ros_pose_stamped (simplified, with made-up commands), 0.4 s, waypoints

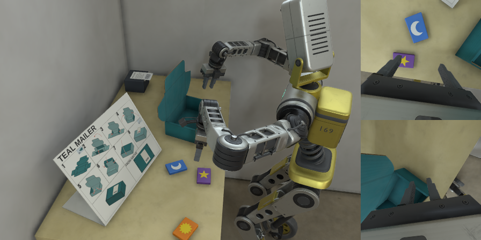R 486 -150 135, 23 1 -97, -64 -75 -16, 30. L 360 251 98, 14 3 -99, 28 -96 1, 96. Base. Camera 23 1106 960, 35 -71 -62, -90 -44 0
right_pose: {position: {x: 0.4863, y: -0.1499, z: 0.1346}, orientation: {x: -0.929, y: 0.351, z: -0.104, w: 0.047}}
right_gripper: {position: 0.0300}
left_pose: {position: {x: 0.3600, y: 0.2512, z: 0.0976}, orientation: {x: -0.988, y: -0.139, z: -0.070, w: 0.005}}
left_gripper: {position: 0.0957}
base: {forward: 0.0000, left: 0.0000, turn_left: 0.000}

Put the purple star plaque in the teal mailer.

right_pose: {position: {x: 0.4907, y: -0.1741, z: 0.1535}, orientation: {x: -0.844, y: 0.532, z: -0.009, w: 0.072}}
left_pose: {position: {x: 0.3164, y: 0.2943, z: 0.0768}, orientation: {x: -0.983, y: -0.184, z: 0.000, w: 0.002}}
